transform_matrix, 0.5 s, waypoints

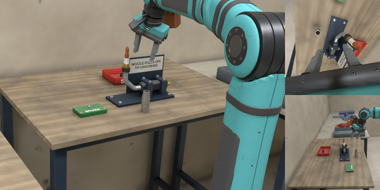R 626 -188 1049, 35 -12 -93, 85 46 27, 52. Camera -413 630 1392, 73 -58 -35, -60 -80 7
matrix: -0.391 0.849 0.355 0.626 0.882 0.456 -0.117 -0.188 -0.261 0.267 -0.928 1.049; gripper: 0.052

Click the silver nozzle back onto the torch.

matrix: -0.692 0.374 0.618 0.584 0.304 0.927 -0.220 -0.189 -0.655 0.036 -0.755 0.948
